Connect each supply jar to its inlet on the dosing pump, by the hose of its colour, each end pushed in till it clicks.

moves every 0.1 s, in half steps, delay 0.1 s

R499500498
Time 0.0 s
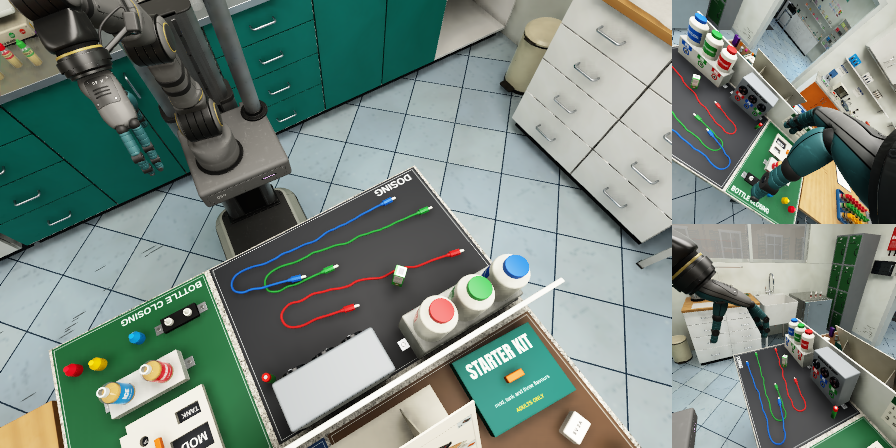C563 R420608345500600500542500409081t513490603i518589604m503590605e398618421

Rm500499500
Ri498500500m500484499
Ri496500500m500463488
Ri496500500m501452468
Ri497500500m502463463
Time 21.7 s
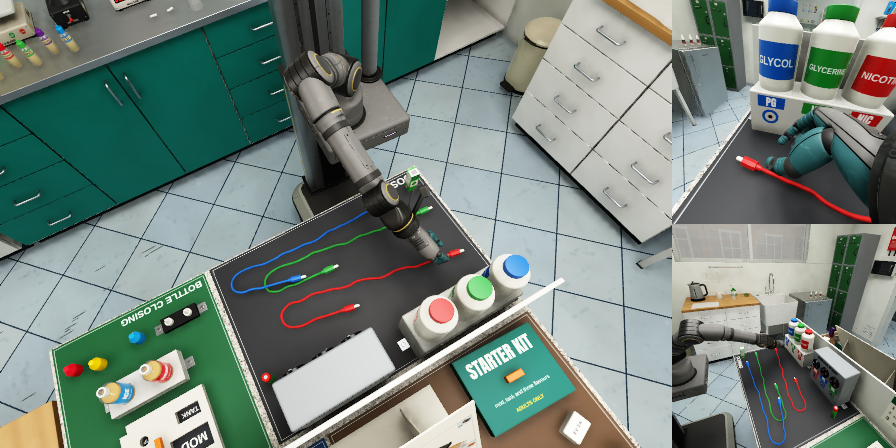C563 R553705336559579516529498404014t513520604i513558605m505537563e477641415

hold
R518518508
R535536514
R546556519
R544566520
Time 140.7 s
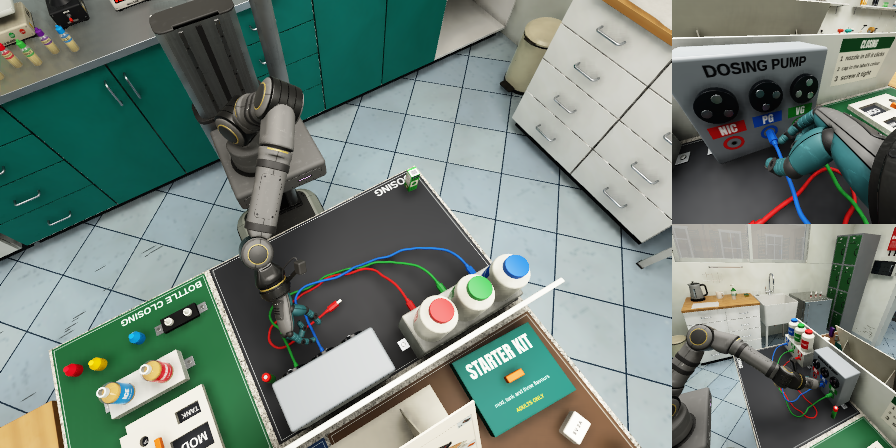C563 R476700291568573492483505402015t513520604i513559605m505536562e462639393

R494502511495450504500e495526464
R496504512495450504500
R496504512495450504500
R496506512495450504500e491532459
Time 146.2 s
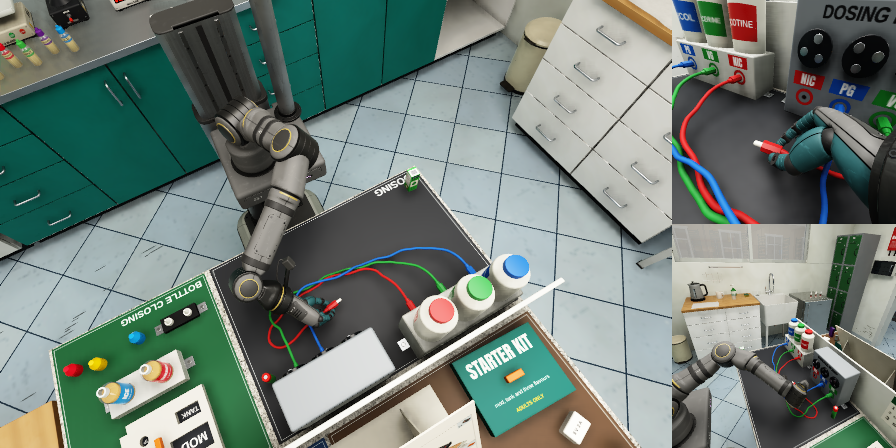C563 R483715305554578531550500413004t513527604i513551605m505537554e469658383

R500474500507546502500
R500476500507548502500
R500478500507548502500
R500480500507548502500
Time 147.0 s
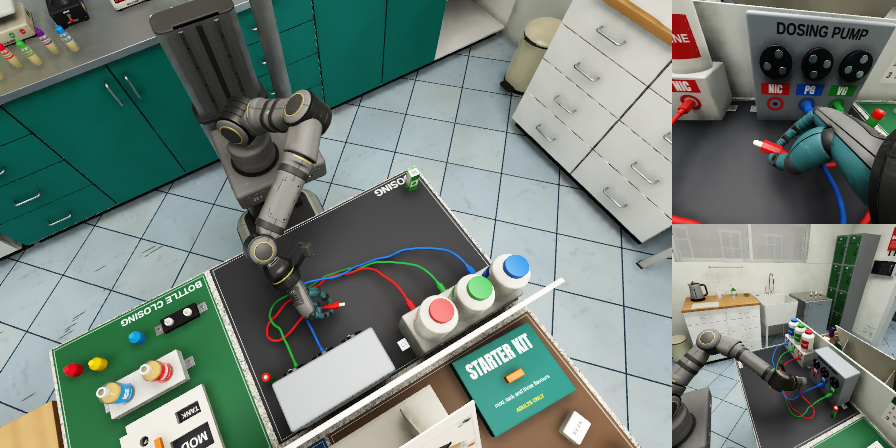C563 R484708304563577505499507400004t513527604i513550605m505538553e476651399

R505484496507548502500
R506486493507548502500
R506488493507548502500
R507490491505548502500
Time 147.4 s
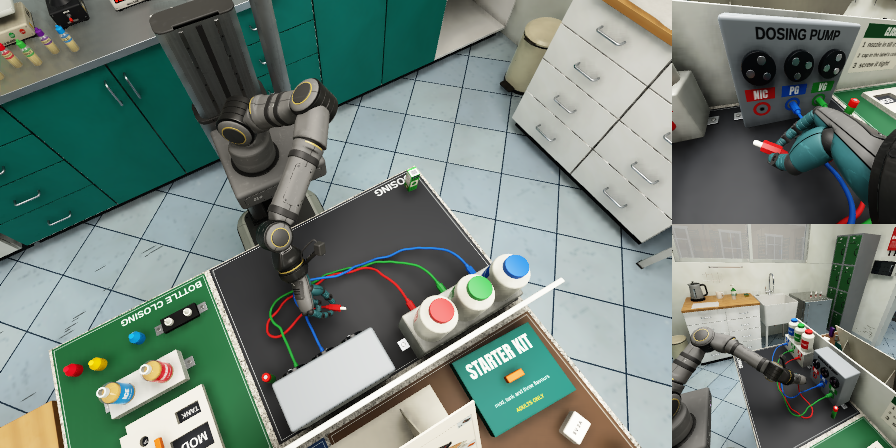C563 R485706303561578490470511405004t513527604i513551605m505538553e480651407

R509490490505548502500
R510494488505548502500
R512496487504548500500
R512498487506548500500
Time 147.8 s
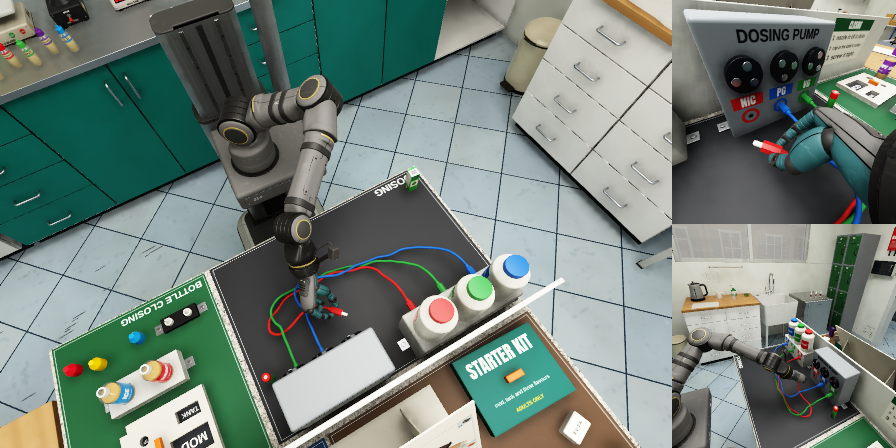C563 R486705301557579479449513415004t512527604i513551605m505538553e483655411

R513500484506548500500
R513500484507550502500e516542498
R512504482505550502500e512538491
R512504482504550500500t504511496i501490496e508534482
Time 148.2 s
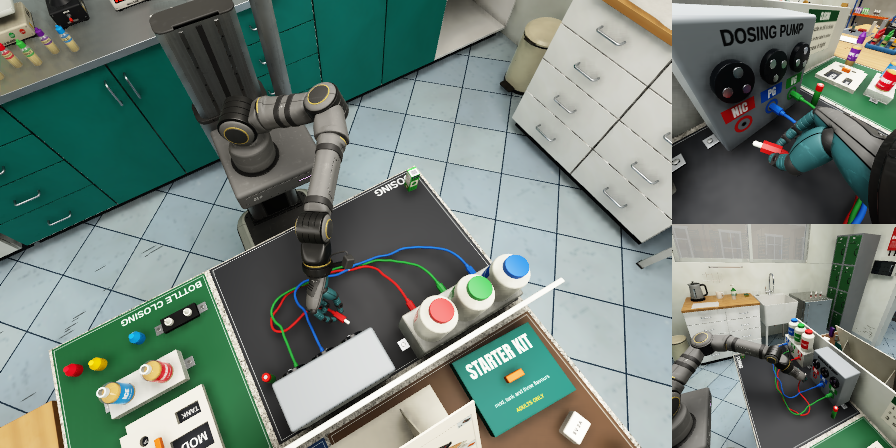C563 R488705299549581467429516432004t512527604i513551605m505538553e486662412

R512508480504548500500e504532477
R515514477504542500500e500528466
R516518475504534500500e495520464
R511516479503522501500
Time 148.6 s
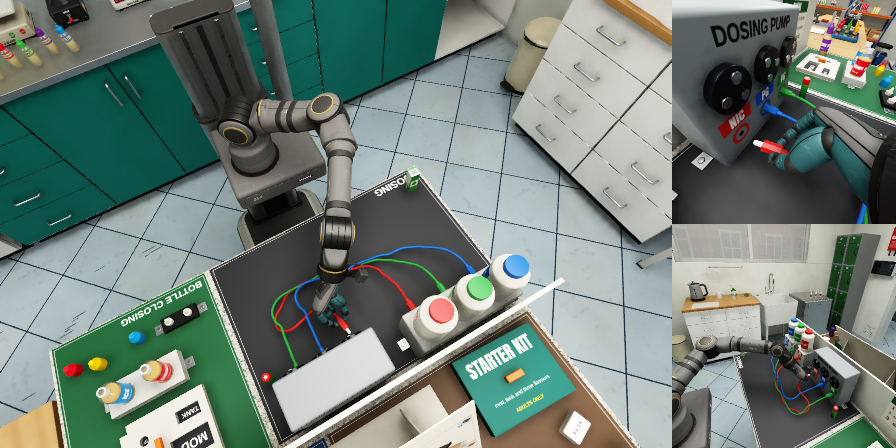C563 R491707295540582459415517451004t513528604i513551605m505538553e486666407

hold
hold
R497500499499502498500
hold
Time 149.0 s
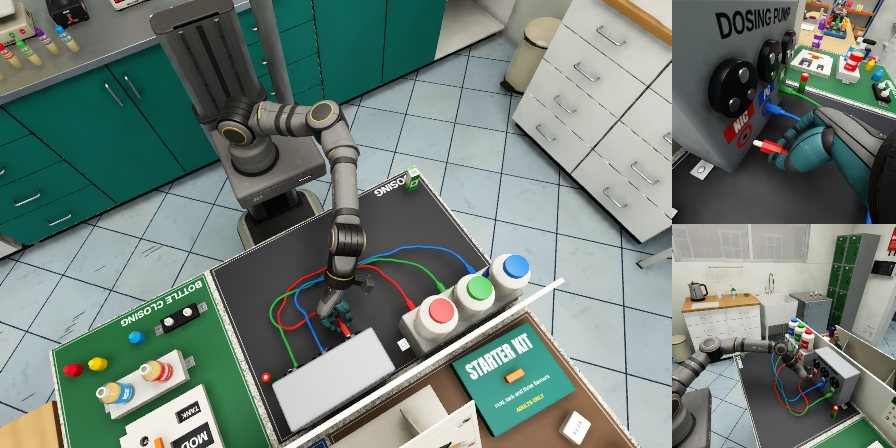C563 R491708293538582457412517455004t513528604i513551605m505538553e486667405

hold
hold
R499500498
Re497492499
hold
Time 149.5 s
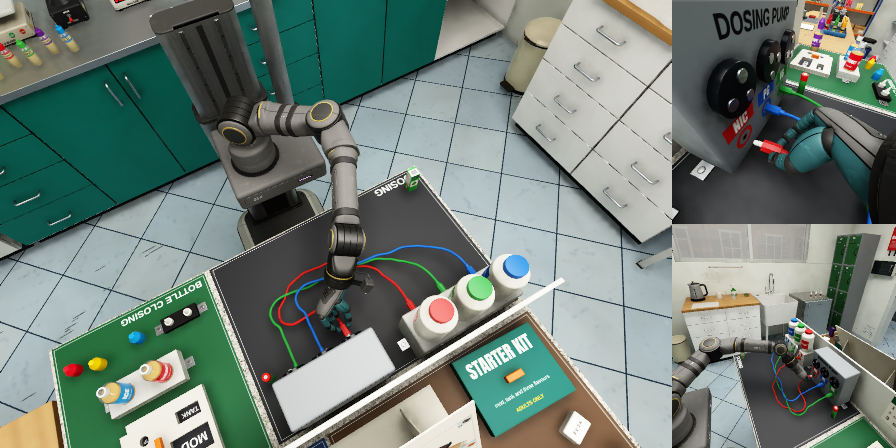C563 R491708293538582457412517455004t514528604i513551605m505538553e486667405

hold
hold
hold
R505500490500506500500
R510500481503512501500e492510473
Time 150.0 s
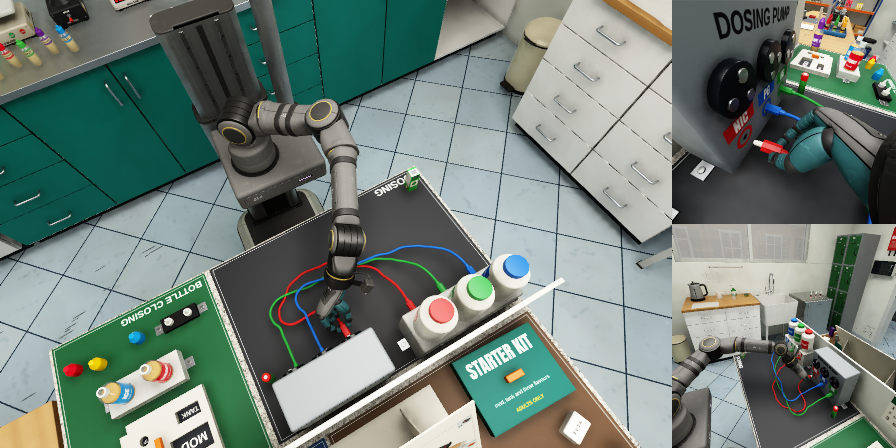C563 R492708293538582457412517456004t514528604i513551605m505538553e485666405

R511500479e489504470
R507500480e488498475
R505500485500502500500e491496482
R504498488e492494486
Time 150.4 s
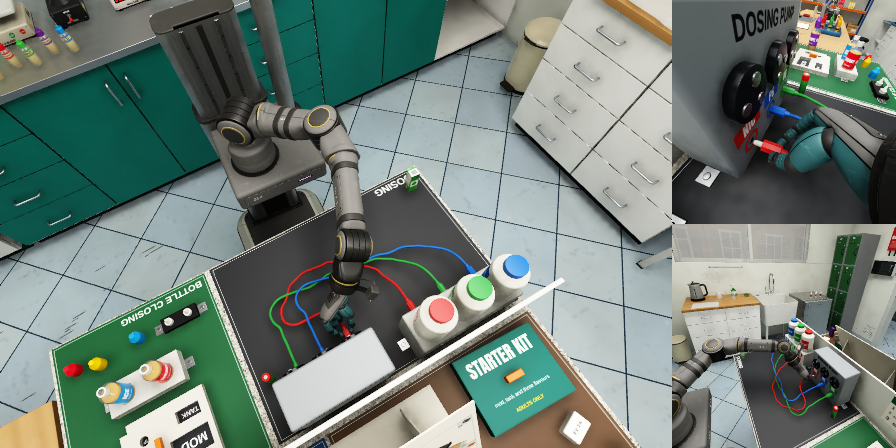C563 R493709290536582456410517460004t514528604i513551605m505538553e484667400

hold
hold
Rt502511497i502488496
Rt503514496i503485495
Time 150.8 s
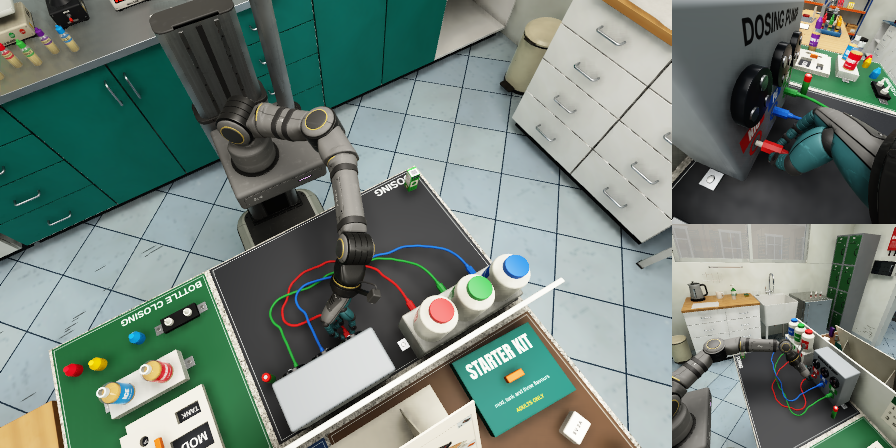C563 R494709289536582456410517460004t513528604i513551605m505538553e483666399

Rt503517494i503483493
Rt504519493i503480492
Rt504521492i503477490
R501500497t505523490i503475488
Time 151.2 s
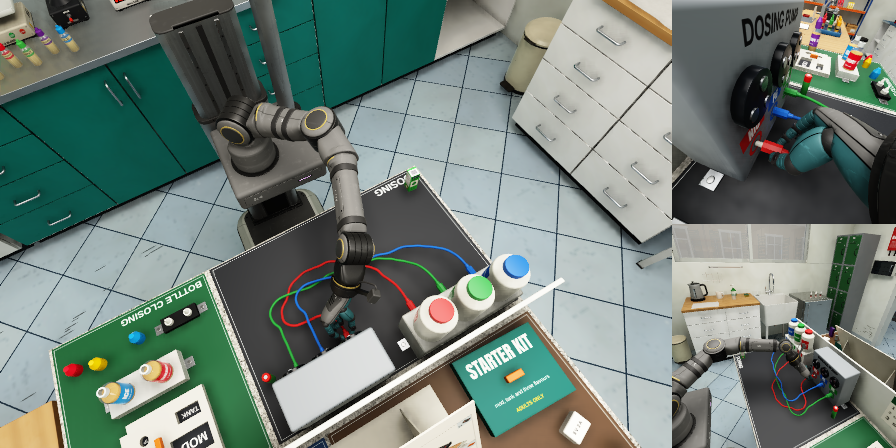C563 R493709289535582456410517460003t513529604i518551605m505538553e483666399

R506498493i499474486
R507498491e494496490
R506498489t506522490i504475488e491492488
R510500488e491494487
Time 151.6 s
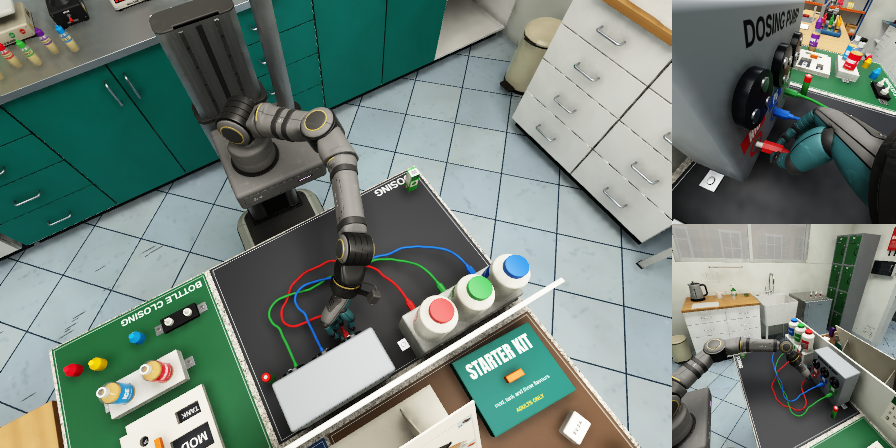C563 R494708288535582456410517460002t512529604i514551605m505538553e482666398

R512500487
R512502487
hold
hold
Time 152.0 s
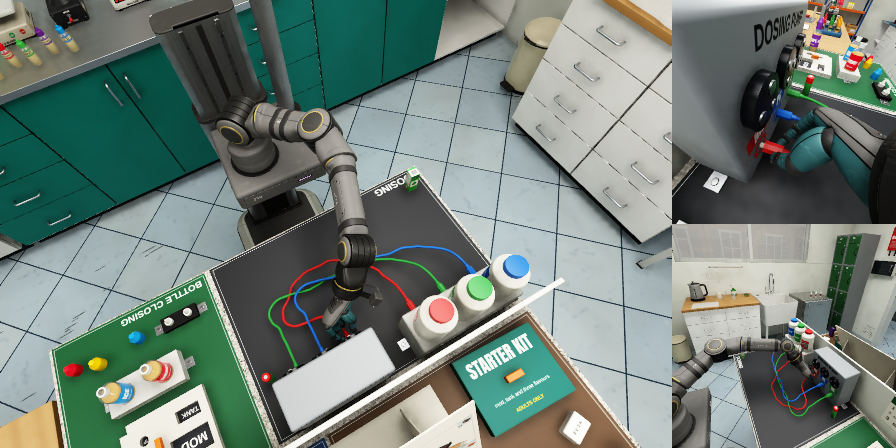C563 R494708288535583456410517460002t511529603i513551605m505538553e481666396

hold
R503500497t508520491i504478490
R498500501497500499500t504509497i502490497
R494502507490504495500t500499500i500501500
R492504512482510492500e517496538
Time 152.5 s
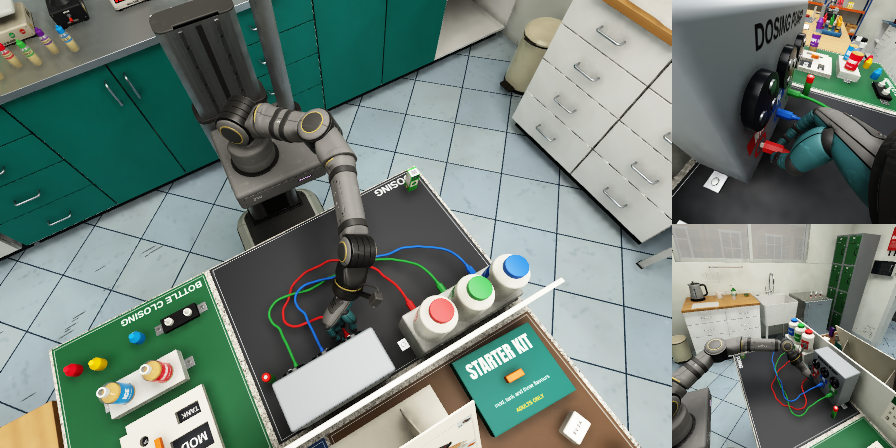C563 R494708288536582455410517460003t512529603i514552605m505538553e482665398

R488506520477514490500t499498500i499501500e521496548
R487506522477516490500t500498500i500501500e518494551
R490504519483512494500t500497500i500502500e513496538
hold
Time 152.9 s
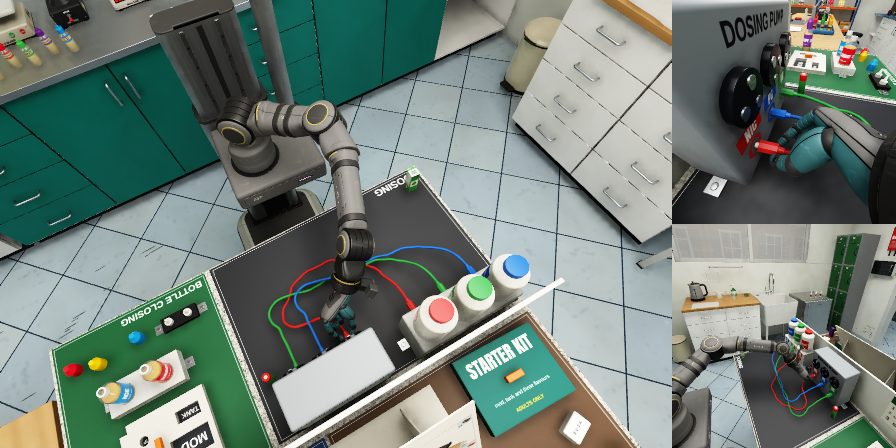C563 R493709290536574443408518465007t511526604i513554605m505538553e485664405

Rt501497501m500500502
Rm500498506
R497500499m500499507
Rt501499500
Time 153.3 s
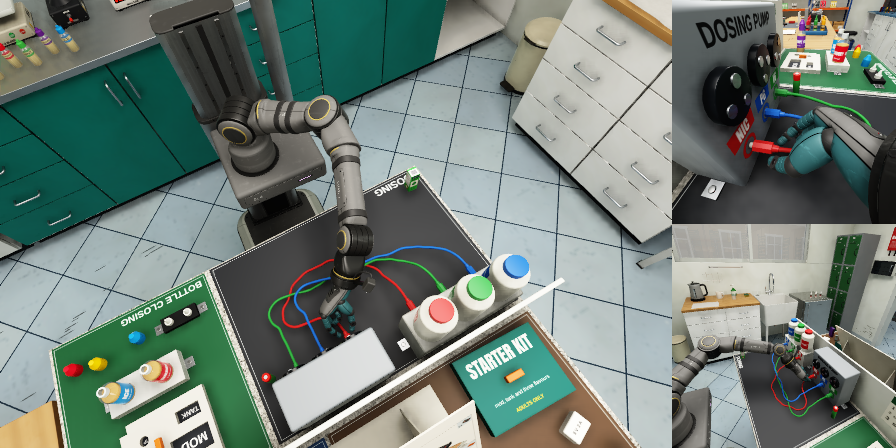C563 R493709291535572441408517466010t512523605i513556605m505536557e485664406

Rm500500504
Rm500500502
R497500499t500505500i500495500m500500503
R495500498499502498500
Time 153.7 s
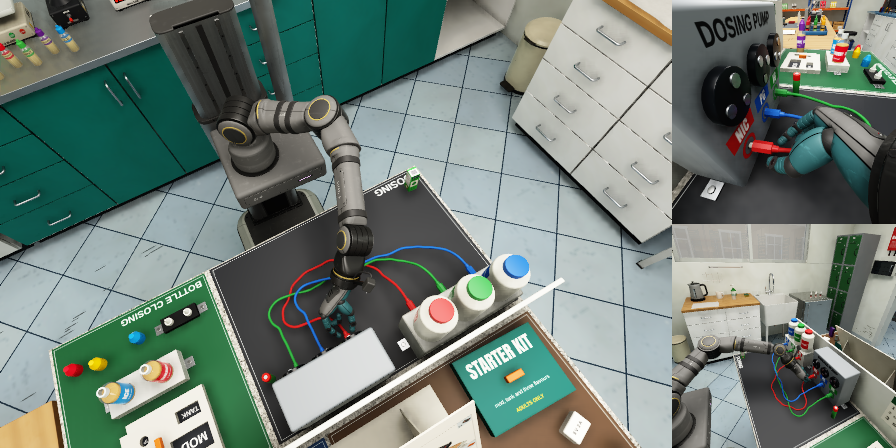C563 R492709291535572441408517466008t512525604i513554606m505536562e485664406

R493500498i500494500
Rt500504500i500494500
Rt500504500i500494500
R497498499t501504500i501494500
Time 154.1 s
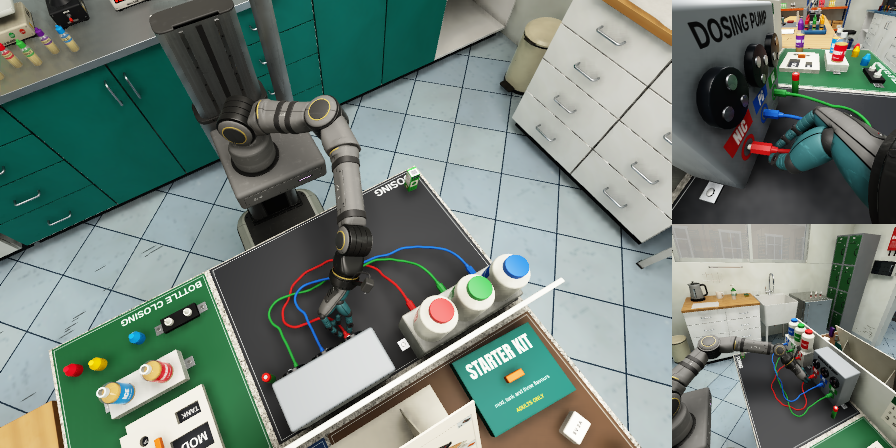C563 R492709291535572440407518467001t512529605i513548606m505536563e485664406

R501498497i501494499
R505496496t501507498i501492497m500500499
R510496494t502514495i503485494m500500497
R513496491t502517494i503482493
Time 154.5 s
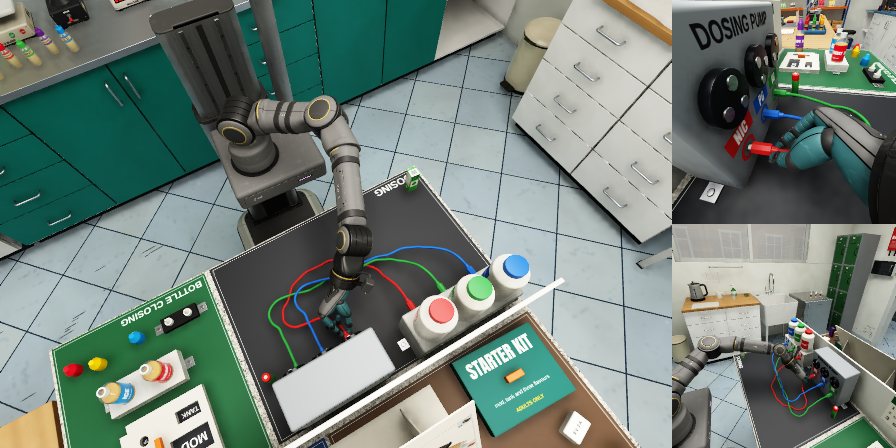C563 R492709291535572440407518467000t512531604i514547606m505536562e485665406

R515498488t503518493i504480491m500500497
R518498485t503519492i502477489m500500497
R521500481t504520491i504474487
R523500481t505522490i505472486m500500497
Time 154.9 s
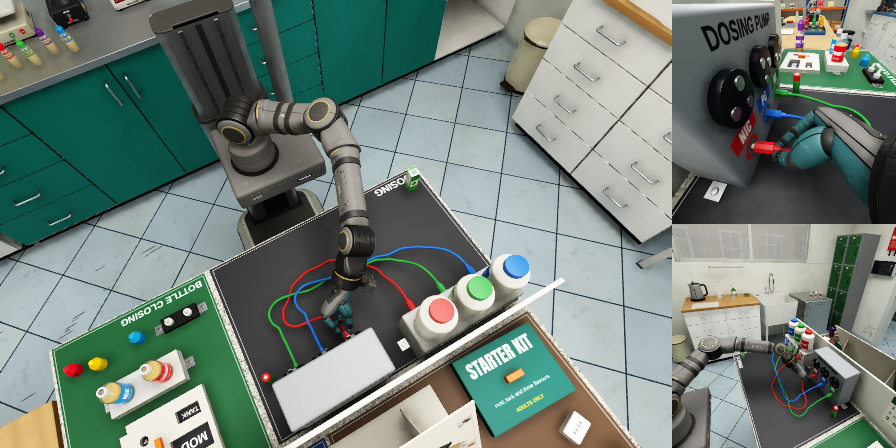C563 R493709290534572440407517468000t510534603i513548606m505536558e485666404

R526500477e492502479
R529502476i506472486m500500497e491500476
R529500476497496499500
R527500477
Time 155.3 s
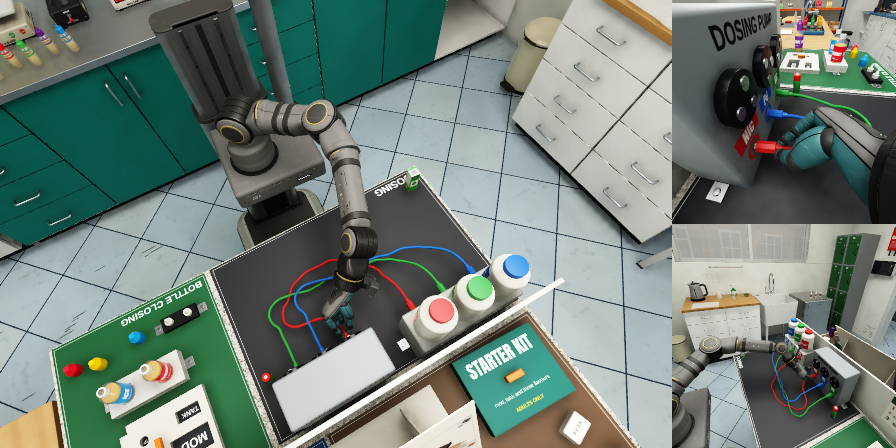C563 R495709289534573440407517468000t509536603i513550607m505537555e484666402

Rm500501498
hold
hold
R508498488
R499498496
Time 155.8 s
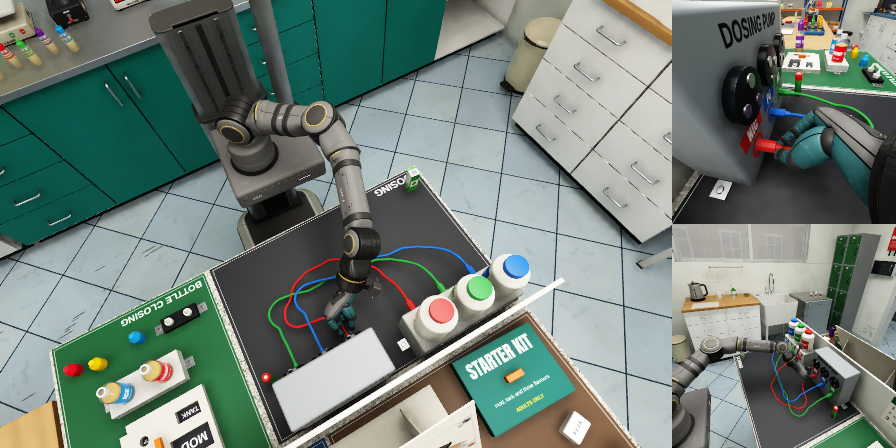C563 R495709289533573440407517469000t509536603i513550607m505538553e484665402

R492498501
R488498502
R487498501
hold
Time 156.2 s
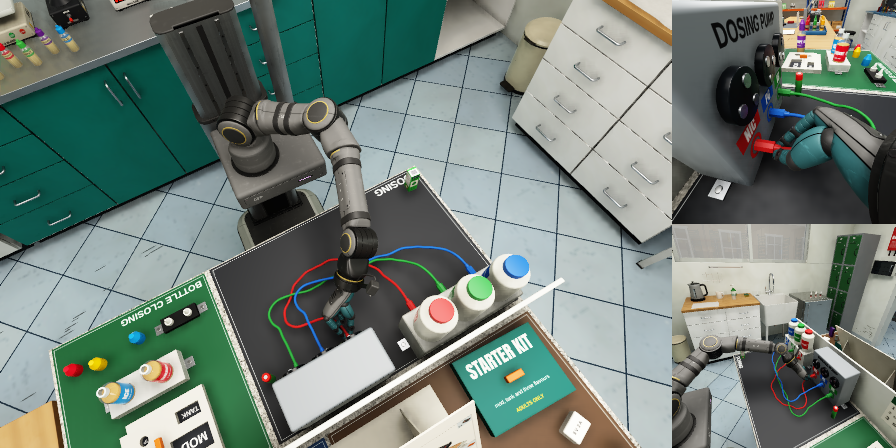C563 R494709289535572440407517467000t510534603i513547606m505538553e484664404

hold
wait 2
Rt505518492i504478489
Rt503502498i501495497m500500502
Rt503484501i500515500m500499506
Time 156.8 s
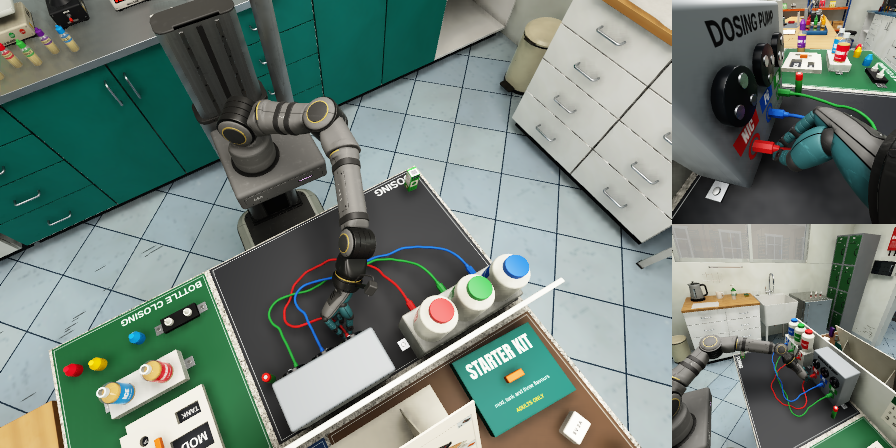C563 R493709289535572440407517467000t510533604i514545606m505538553e484664404

R496494501t502479501i499522500
Rt502478500i499524499
Rt501487500i499513499m500500502
Rt500495500i499504500m500500504
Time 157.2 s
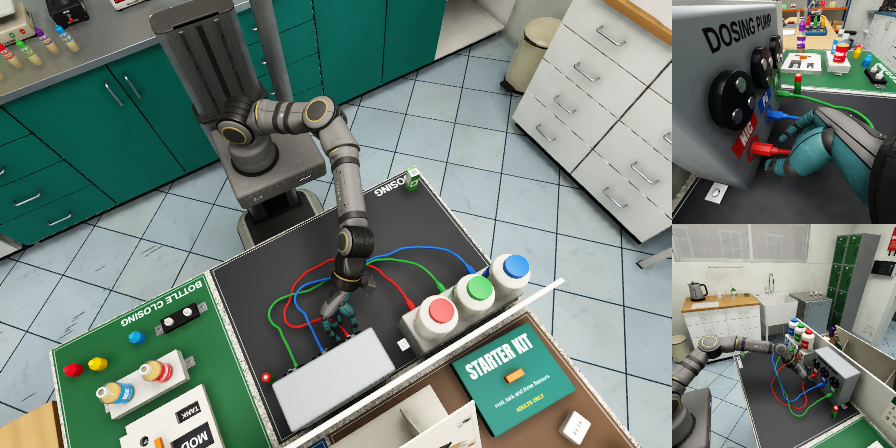C563 R493709290535572440407517466026t513513604i513567605m505536559e484663405

hold
R499486509t500501500i500499500
R497462527
R506442555
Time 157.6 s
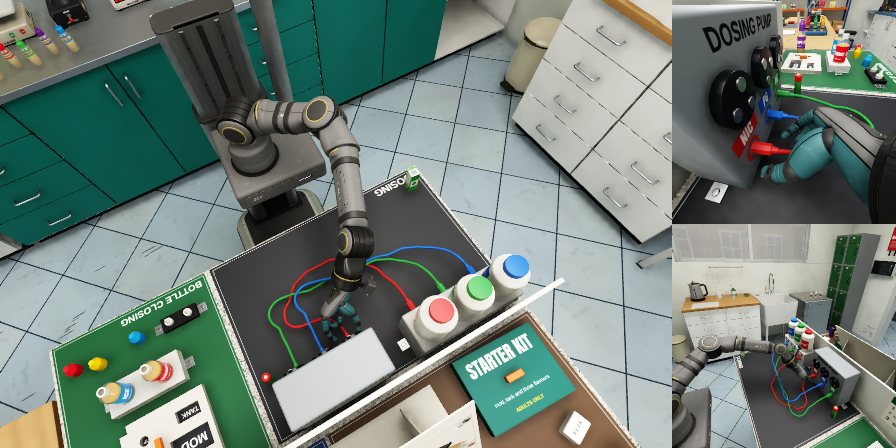C563 R493707291535572440407517466029t513511604i512568605m505536562e484662406

R519436587501500502500
R532442612504498505500
R543450627507498506500
R549458633507498508500
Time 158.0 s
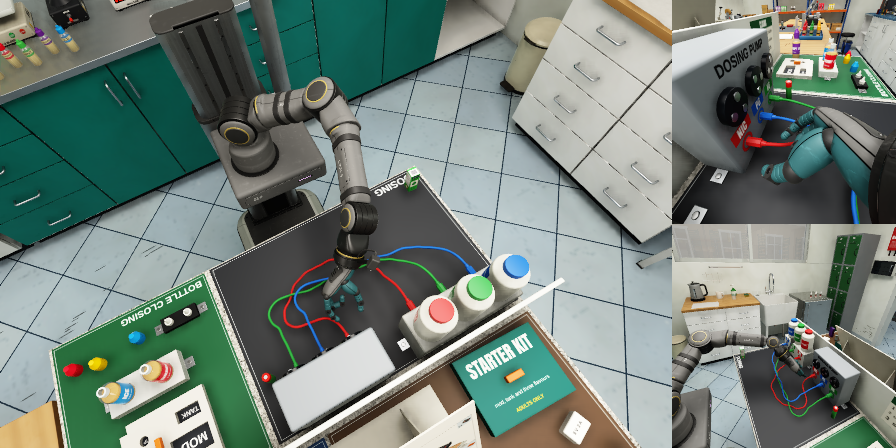C563 R497697307535573441408516466029t513511604i513568605m505536562e485656421

R552464634508498510500
R554468636509498512500
R554470636511496511500
R555474637511496513500
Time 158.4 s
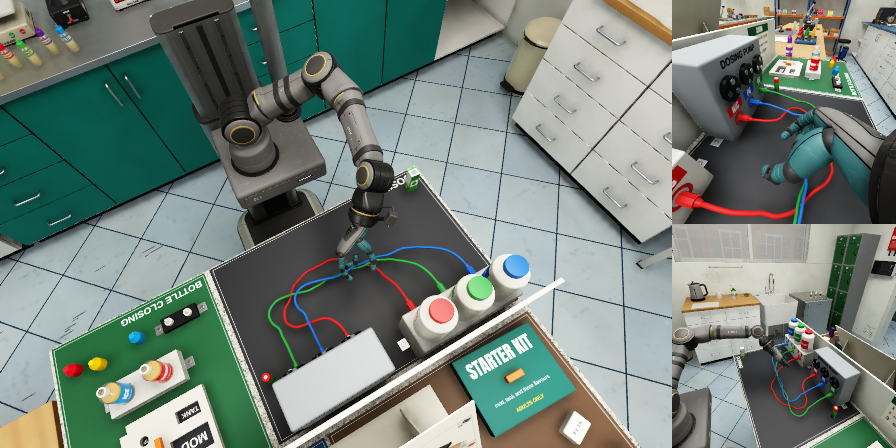C563 R505693326532577444407513465029t513511604i513568605m505536562e483655437

R557476637511496513500
R557482637512496515500
R557486637512496515500
R557492637512496515500
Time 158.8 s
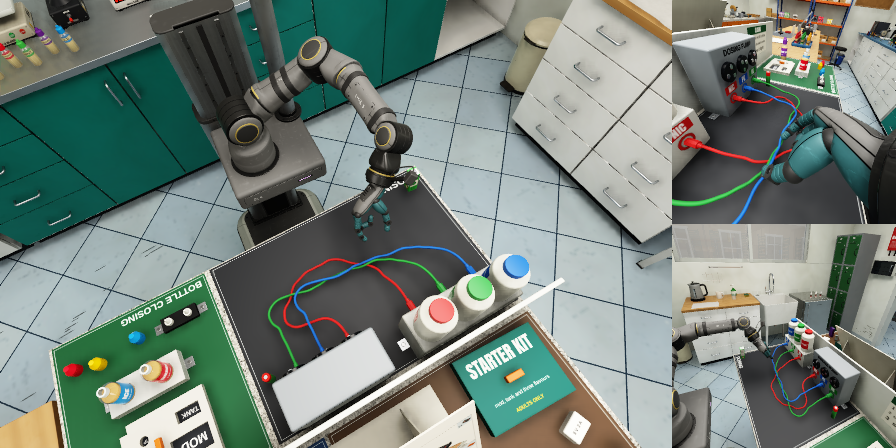C563 R514689348528582450407509463029t513511604i513568605m505536562e480655449

R558496639511496513500
R558500639511496513500
R558504639509496512500
R558506639509496512500
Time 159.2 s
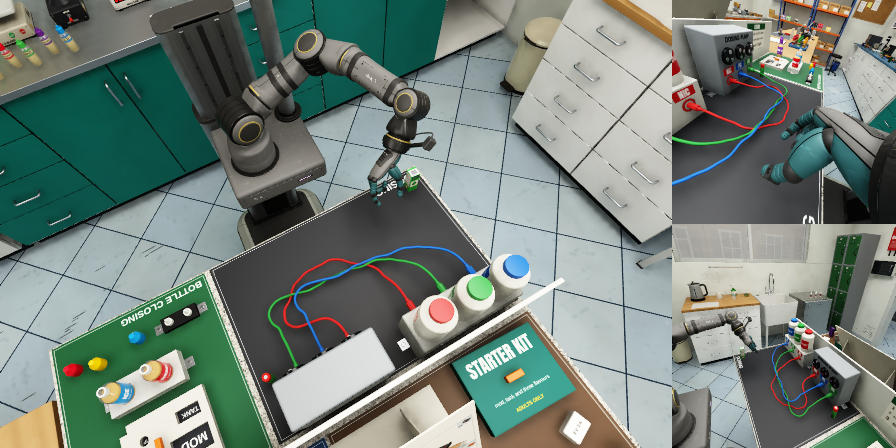C563 R523689370523586455408505461029t513511604i513568605m505536562e477657456

R557508637509496512500
R554506629508498510500
R547506617507498508500
R537506591
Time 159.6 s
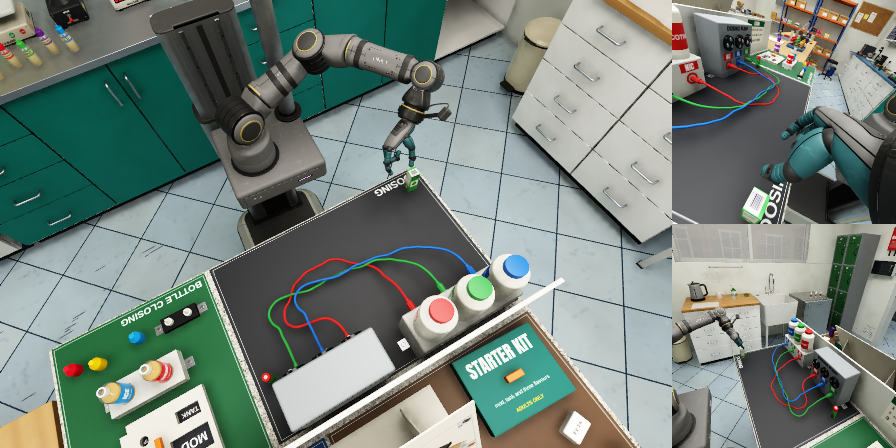C563 R533690394518590459408500460029t513511604i513568605m505536562e477660458

R521504554
hold
R502500506
hold
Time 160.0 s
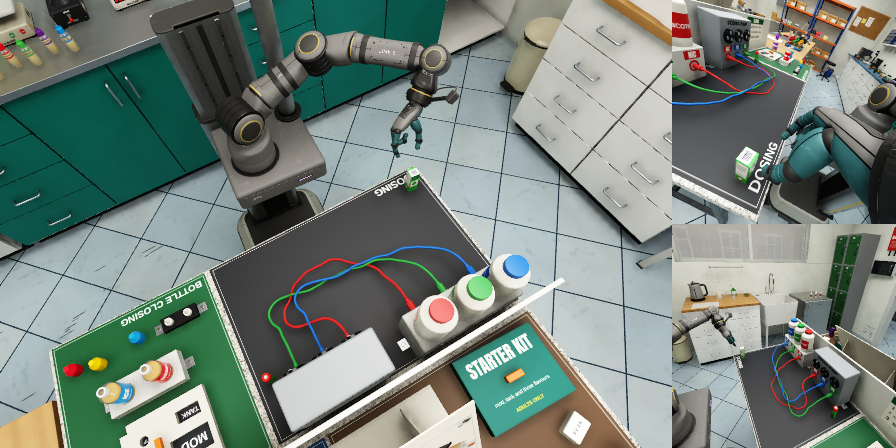C563 R536690401518590461409500459029t513511604i513568605m505536562e477661458

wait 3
R499500498
hold
hold
R504512483e506498489
R512524470e512496476
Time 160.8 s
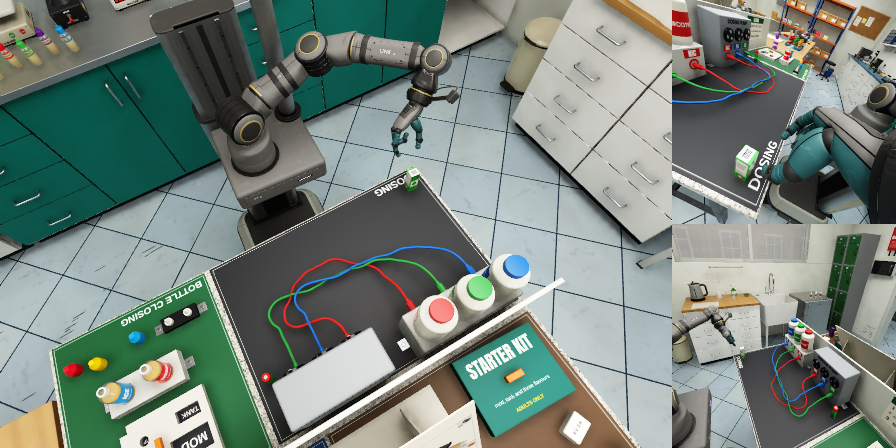C563 R536691401517590461409500459029t513511604i513568605m505536562e478661458

R518538457503500501500e519498465
R521546453
R517552461
R513554472
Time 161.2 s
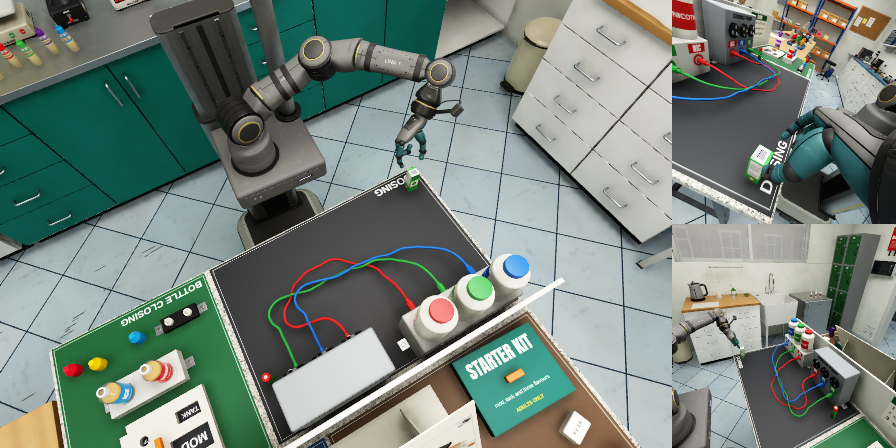C563 R539699394517591462409500459029t513511604i513568605m505536562e481662452

R506550483
R501540491
R498526494
hold
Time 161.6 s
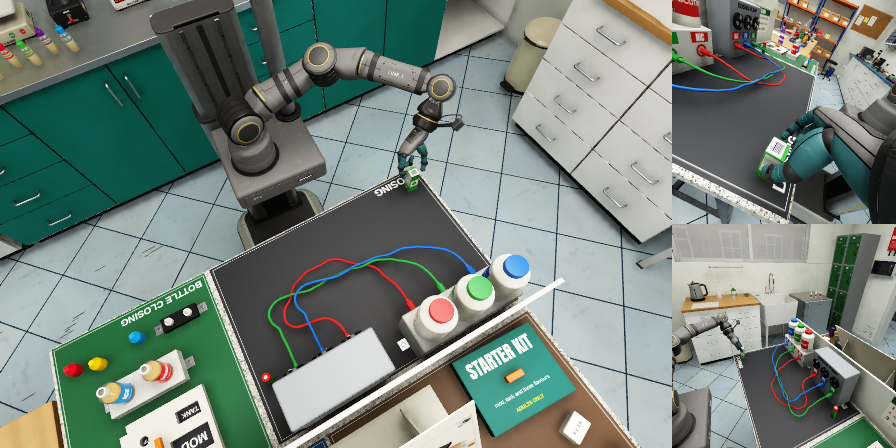C563 R540705393517591462409500459029t513511604i513568605m505536562e482665452

hold
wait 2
Rt500503500i500497500
Rt500505500i500495500
hold
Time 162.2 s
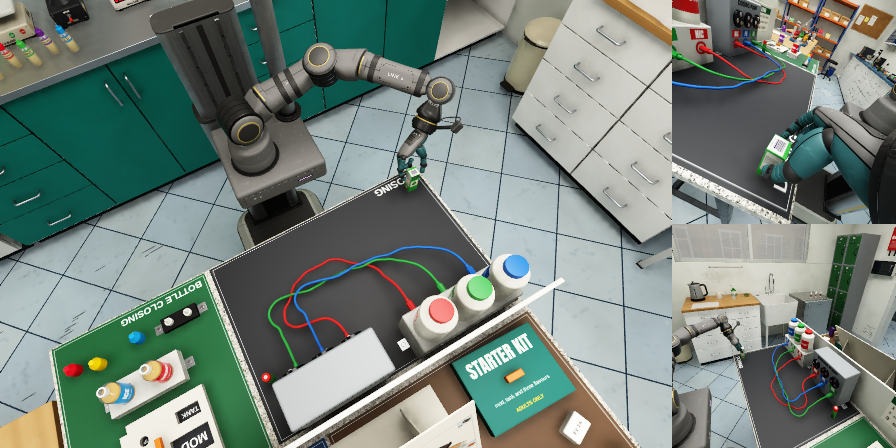C563 R540706393517591462409500459025t513513604i513565605m505536562e482665452

Rt500504500i500495500
Rt500504500i500496500
Ri500496500
Rt500504500i500496500
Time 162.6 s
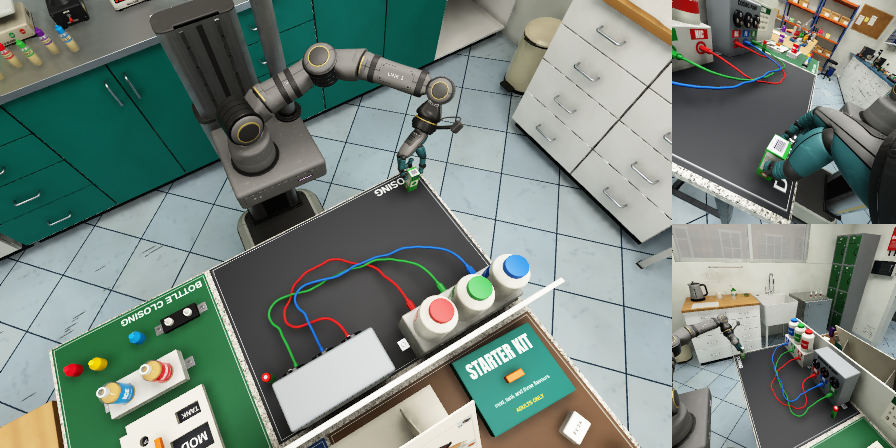C563 R540706393517591462409500459019t513517604i513561605m505536562e482665452

Rt500504500i500496500
Rt500504500i500496500
Rt500504500i500496500
Rt499500500i501500500
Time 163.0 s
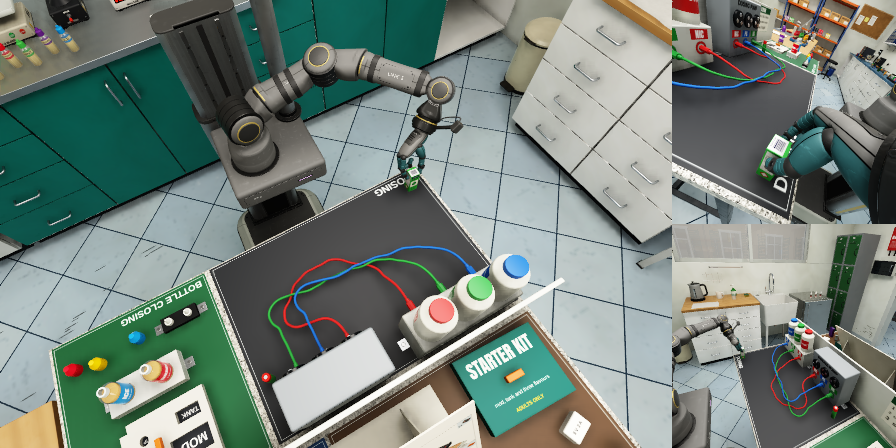C563 R540706393517591462409500459013t513521605i513557605m505536562e482665452

Rt500504499i501496499m500500499
Rt500506498i501494498m500500497
hold
Rt500506499i500494499m500500497
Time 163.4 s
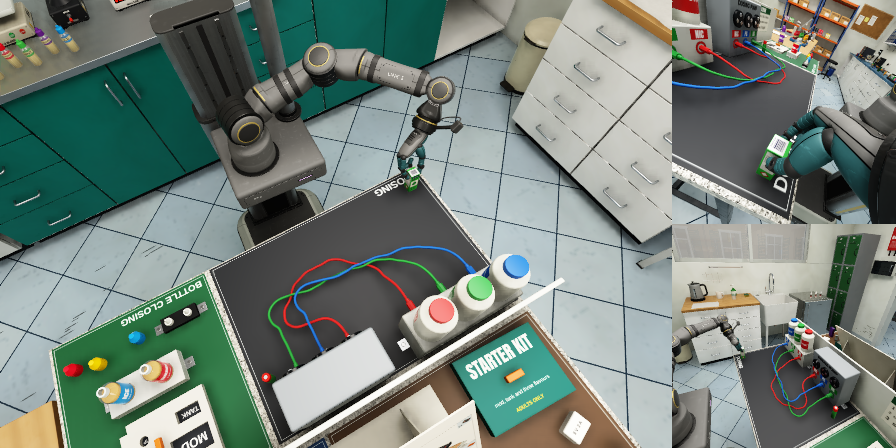C563 R540706393517591462409500459012t513521604i513556605m506537560e482665452

Rt501506499m500500497
hold
Rm500500497
hold
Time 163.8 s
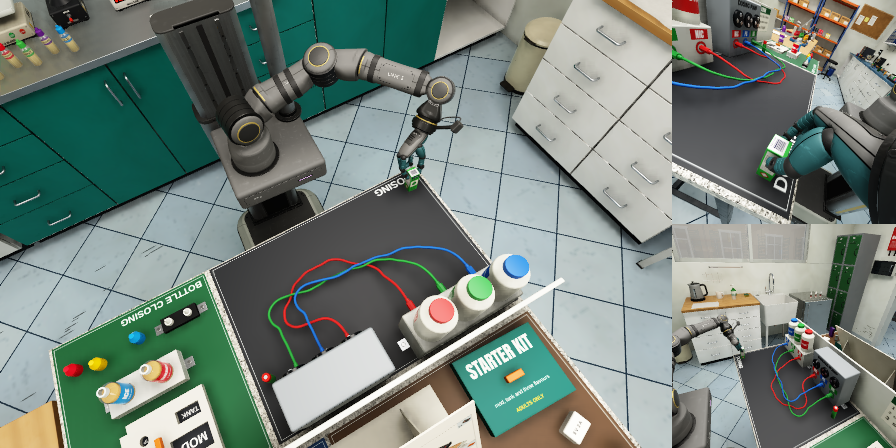C563 R540706393517591462409500459012t513522604i513556605m506537557e482665452

hold
Rm500501498
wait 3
R499496498
R499484498
R499466498
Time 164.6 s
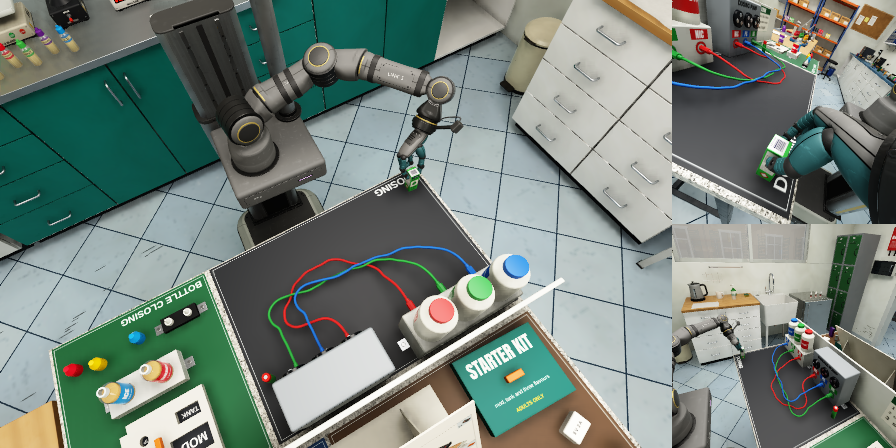C563 R540705393517591462409500459013t513522604i513556605m506538554e482665452

R499442498
R498424494
R495412481500492500500
R492412462500484500500
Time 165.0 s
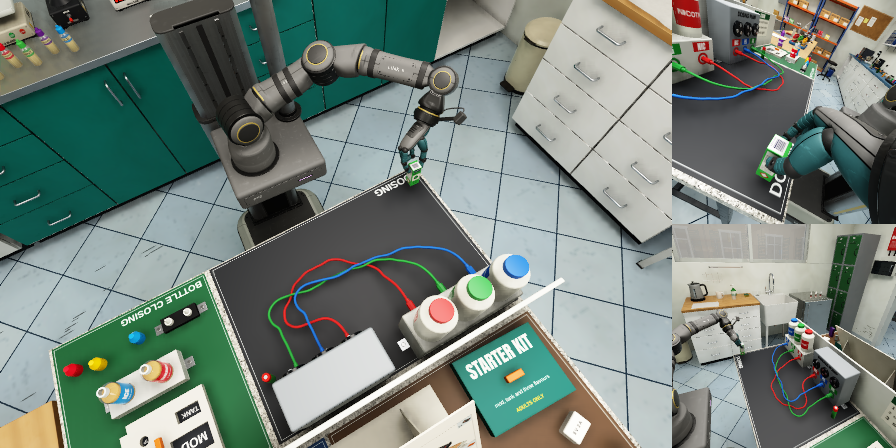C563 R540695392517591462409500459013t513522604i513556605m506538554e482661450

R487432434500474500500
R484458410500466500500
R482480393500460500500
R482492387499456498500e481460495
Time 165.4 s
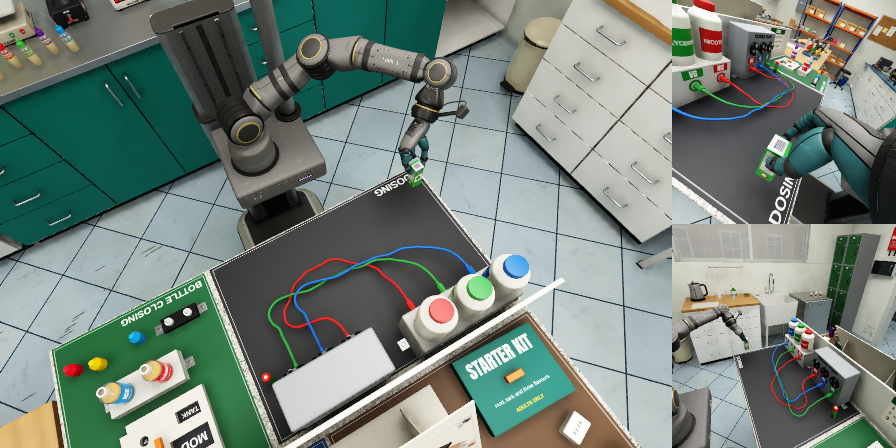C563 R538686380523591466417500444013t513522604i513556605m506538554e479655449

R481498385499454498500
R480500386499452498500
R480500386500452500500
R480500388500452500500
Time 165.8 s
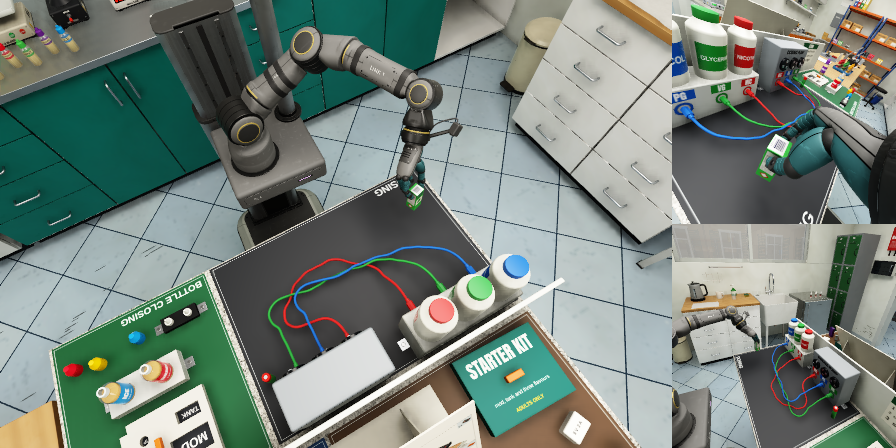C563 R536686362532591473434501425013t513522604i513556605m506538554e476648447

R481502385499454498500
R481502383499454498500
R482500381497458499500
R482500381497464499500
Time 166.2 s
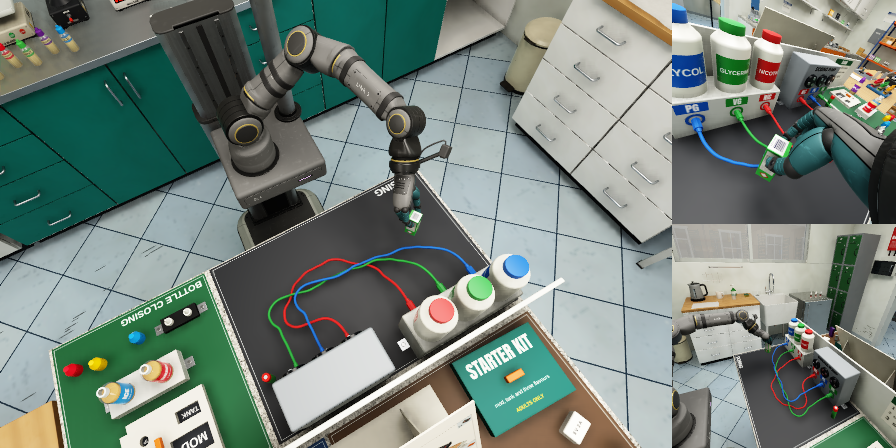C563 R533686342538591483457501410013t513522604i513556605m506538554e475642437

R483506382499474498500
R483516389499484498500
R486542409
R490570435
